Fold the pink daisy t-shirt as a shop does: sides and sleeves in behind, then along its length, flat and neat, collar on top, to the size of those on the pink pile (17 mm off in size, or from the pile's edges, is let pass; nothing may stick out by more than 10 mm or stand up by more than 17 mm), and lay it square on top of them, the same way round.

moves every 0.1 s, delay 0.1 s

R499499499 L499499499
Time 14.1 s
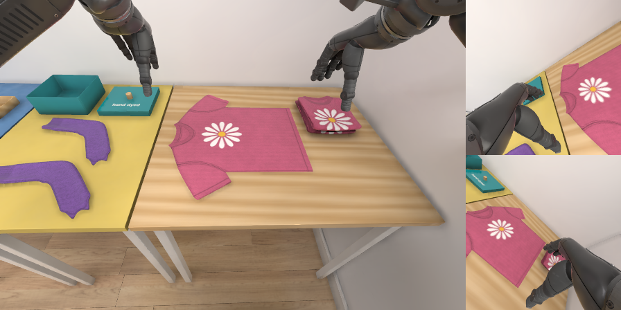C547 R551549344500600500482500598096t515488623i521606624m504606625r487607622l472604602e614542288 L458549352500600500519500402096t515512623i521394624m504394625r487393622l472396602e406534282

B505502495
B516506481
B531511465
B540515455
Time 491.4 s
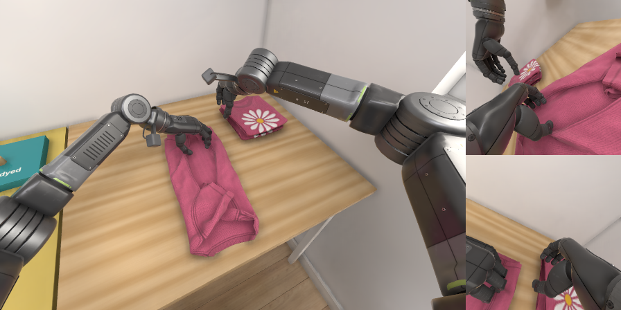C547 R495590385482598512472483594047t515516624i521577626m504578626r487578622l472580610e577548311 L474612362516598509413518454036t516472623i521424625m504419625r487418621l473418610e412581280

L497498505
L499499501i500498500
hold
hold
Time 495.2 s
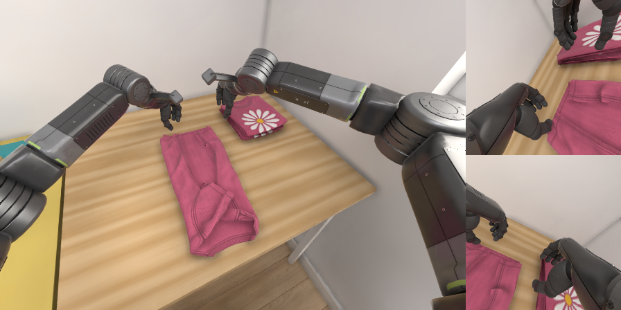C547 R495590385482598512471484594047t515516624i521577626m504578626r487578622l472580610e577548311 L454602380501600506479506402030t515474623i521430626m504428625r487428622l473426609e412569285

L492503498495484500500
L493505499496485500500
L493505499496486500500
L495506499496487500500
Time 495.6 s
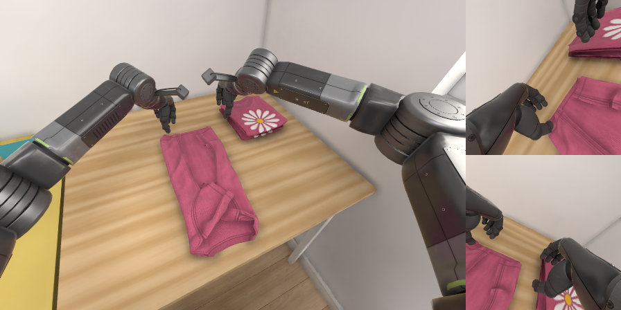C547 R495590385482598512471484594047t515516624i521577626m504578626r487578622l472580610e577548311 L451604380501600499500499400033t515477625i521429626m504429625r487428622l473426609e414568286

L497506498497488500500
L498506499497489500500
L498508499498490500500
L499508499498491500500
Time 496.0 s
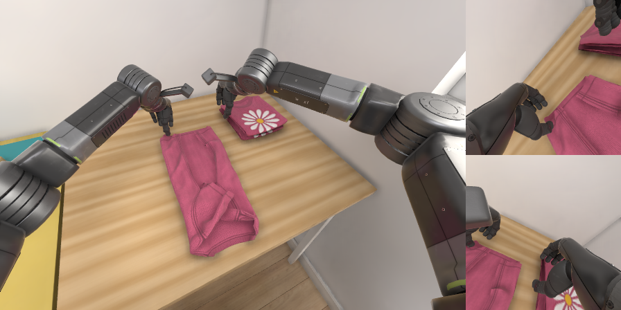C547 R495590385482598512471483594047t515516624i521577626m504578626r487578622l472580610e577548311 L449607380501600495516495401033t515477625i521429626m504429625r487428622l473426609e417568287

L500511498499493500500
L500510499499494500500
L499507499
hold
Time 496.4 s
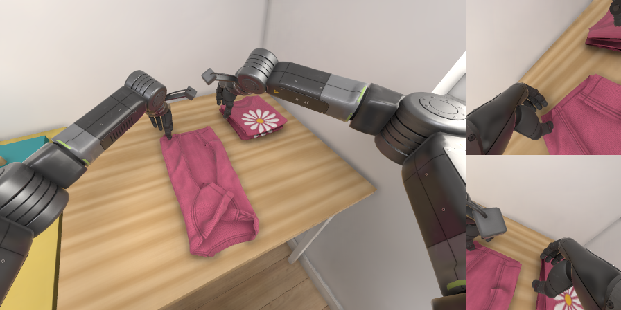C547 R495590385482598512471483594047t515516624i521577626m504578626r487578622l472580610e577548311 L449611380502600493525493403033t515477625i521429626m504429625r487428622l473426609e420569287

hold
hold
L500500499
L499501498501499500500e499498500
L499502498e498499500
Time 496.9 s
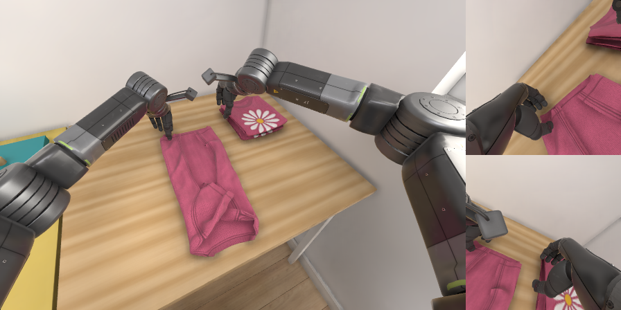C547 R495590385482598512471483594047t515516624i521577626m504578626r487578622l472580610e577548311 L449612380502600493525493404033t515477625i521429626m504429625r487428622l473426609e420569287

L498501498501499500500
L498502498501499500500
L498501498
L499500498501499500500
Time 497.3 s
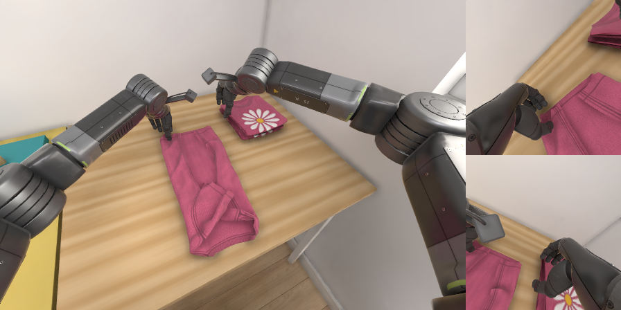C547 R495589385482598512471484594047t515516624i521577626m504578626r487578622l472580610e577548311 L449613379502600495527495404033t515477625i521429626m504429625r487428622l473426609e419569287

hold
L500499499
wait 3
L500500499
hold
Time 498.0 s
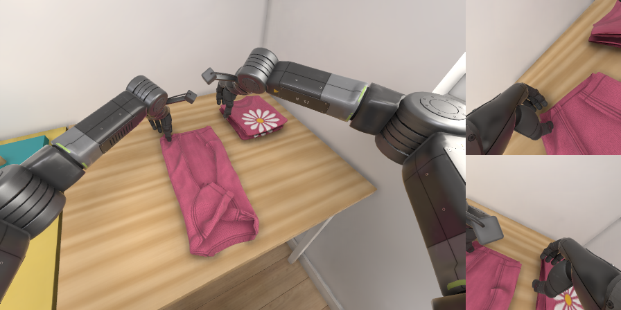C547 R495589385482598512472483594047t515516624i521577626m504578626r487578622l472580610e577548311 L449613379502600495528495404033t515477625i521429626m504429625r487428622l473426609e418570287

L500501499
hold
L500501499
hold
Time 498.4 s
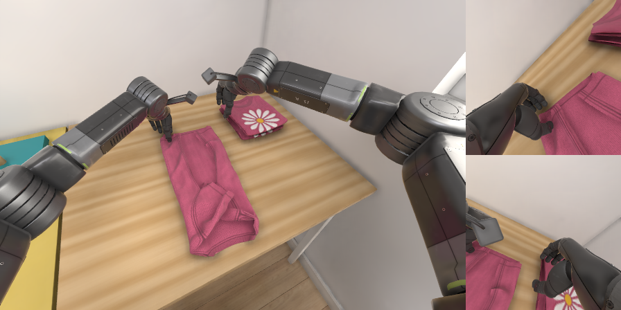C547 R495589385482598512472483594047t515516624i521577626m504578626r487578622l472580610e577548311 L449614379502600495528495404033t515477625i521429626m504429625r487428622l473426609e419570287

L500501498
hold
L500501499
L500501499
L500501499
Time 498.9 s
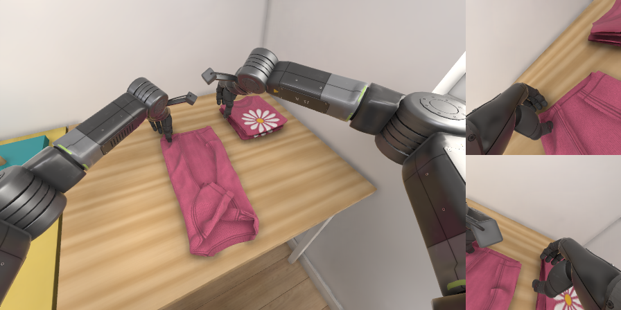C547 R495589385482598512471483594047t515516624i521577626m504578626r487578622l472580610e577548311 L449614379502600495528495404032t515477625i521430626m504429625r487428622l473426609e419570287

Lt500501499i500499499
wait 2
Lt501501500
L500501499t501501501
L500502499501500501500
hold
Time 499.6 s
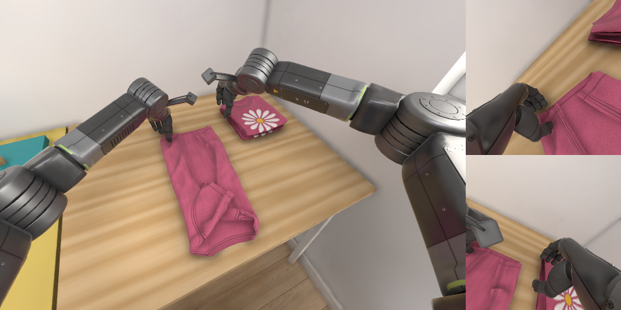C547 R495589385482598512471484594047t515516624i521577626m504578626r487578622l472580610e577548311 L449614379502600495527495404033t515478624i521429625m504429625r487428622l473426609e419570287

L500502498i500500501
L499503498501500500500
Lt501498500i500501500m500502500r500502500l500502500
L500503497t501497500i500502500m500501500r500506500l500506500
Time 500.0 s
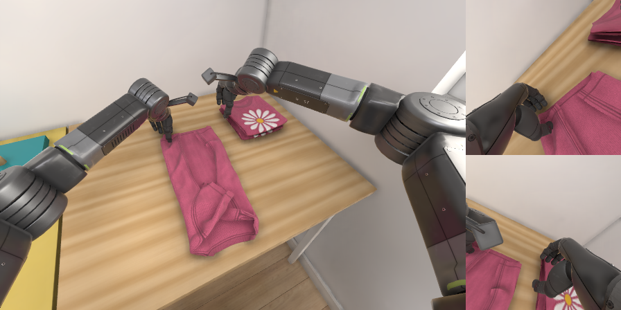C547 R495589385482598512472483594047t515516624i521577626m504578626r487578622l472580610e577548311 L449614380501600496527496404034t514478624i521429626m504429625r487428622l473426609e419570287

Lt501490499i500505499m500503500
L500503497t502481496i500509498m500504499r500504500
L500503497t501500500i500502500m500501500r501500500l499500500
L500502497t501500500i500500501m500501500r500502500l500502500
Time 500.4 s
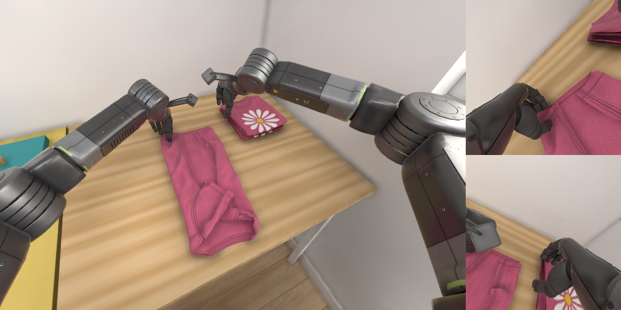C547 R495589385482598512471483594047t515516624i521577626m504578626r487578622l472580610e576548312 L449614379501600496527496404022t515470623i521434625m504432625r487434622l473432609e418571287

L500502496t501493498i500504499m500503499r500504500l500504500
Lt502482494i500511497m500507498
L500502496t502479492i500513496m500507498
L499502497t502484494m500506499r500502500l500502500
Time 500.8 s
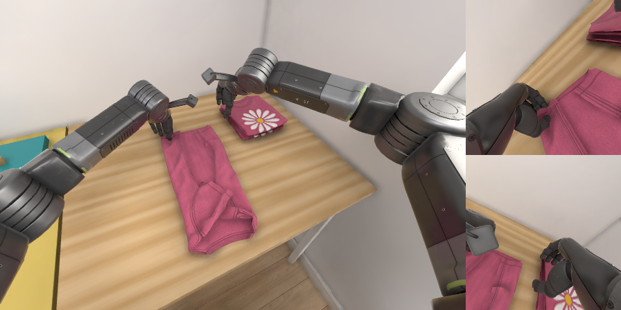C547 R495589385482598512471484594047t515516624i521577626m504578626r487578622l472580610e577548311 L449615378501600497527497404008t516461621i521440624m504436624r487437622l472435609e417571286

L500501497i499509497m501504499r500503500l500503500
L500502496t501488495m501504499r500503500l500503500
L500502496t501487495i499511497m500504499r500503500l500503500
L500503496m500504499
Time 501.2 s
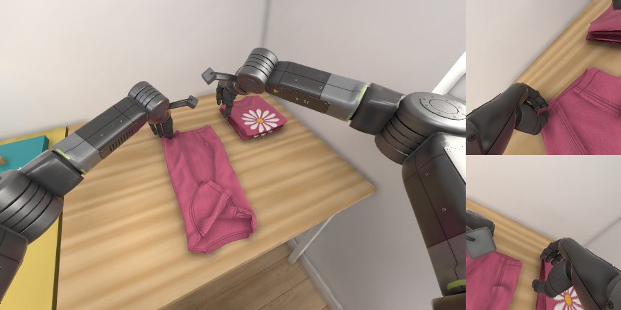C547 R495589385482598512472483594047t515516624i521577626m504578626r487578622l472580610e577548311 L449615378501600497527497404001t516456620i520440624m505440623r487440622l472438609e417572286

L500503496t502486494i500512496m500505499r500502500l500502500
L500504495i500513496m500505499r500502500l500502500
Lt502485494m500505499r500502500
L500504496t502485493i499514495m500505498
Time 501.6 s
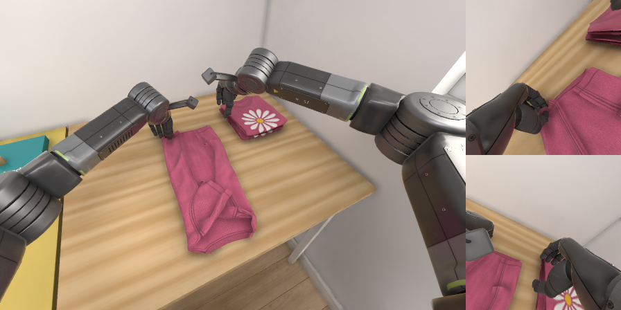C547 R495589385482598512472483594047t515516624i521577626m504578626r487578622l472580610e577548311 L449615377501600498527497404000t516456620i521440624m504441624r487443622l472441609e416572285

L500504496t502484493m500506498r500502500l500502500
Li499515495
L500503497
Lr500501500
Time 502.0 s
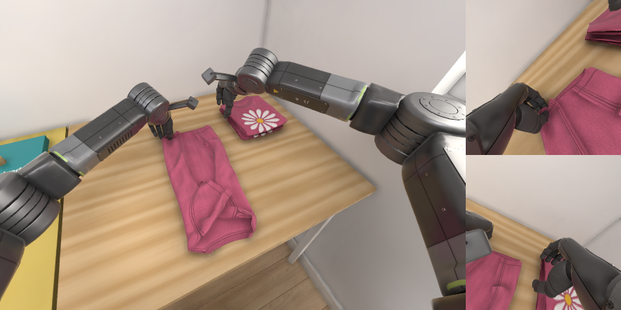C547 R495589385482598512472483594047t515516624i521577626m504578626r487578622l472580610e577548311 L450615377501600498527498404000t516456621i520440625m504442624r487445622l472443609e416572285

Lt502483492i500516495m501506498l500501500
hold
L500504497r500501500
L500504497t502482492i499516494m500507498
Lr500501500l500501500
Lt502481491m500507497r500501500
L500499499500500500500i499517494r500501500
L500501498502500500500r500501500
L500503497504501501500
